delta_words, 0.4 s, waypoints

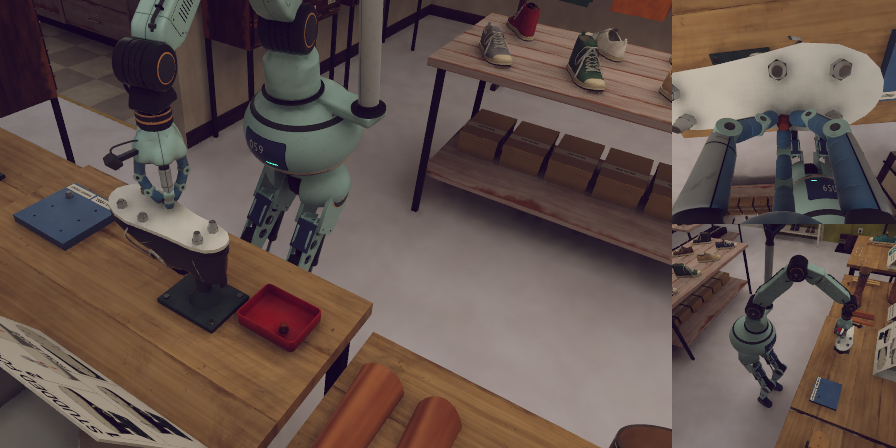R -273 588 811, 1 100 0, -38 0 93, 15, tips 0 -16 147, 14 8 147, -12 7 147. Base. Camera 1561, 4 61 79, 100 -6 0

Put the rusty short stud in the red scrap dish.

R near 1 ccw 35 close 15t500508497i492496495m508495494 B500500500
